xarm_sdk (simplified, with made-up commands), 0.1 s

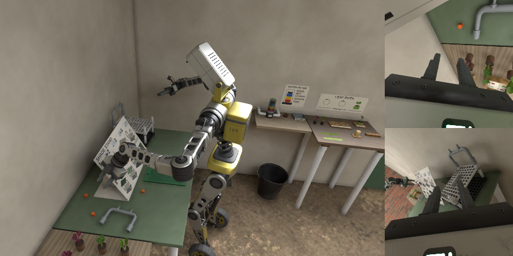R 558 -285 264, 45 88 -16, 75 -47 -47, 36. L 409 557 209, 44 41 -80, -89 28 -35, 36. Base. Camera -225 1187 1073, 28 -79 -55, -93 -37 6
right.set_servo_cartesian([558.0, -284.7, 264.1, -109.4, -60.4, -10.2])
right.set_gripper_position(281)
left.set_servo_cartesian([409.4, 557.1, 208.8, -156.5, 29.5, -95.4])
left.set_gripper_position(280)
base.move(0.0, 0.0, 0.0)

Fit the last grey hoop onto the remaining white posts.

right.set_servo_cartesian([558.2, -284.8, 264.1, -109.4, -60.4, -10.2])
left.set_servo_cartesian([408.3, 570.6, 158.7, -162.8, 24.7, -90.8])
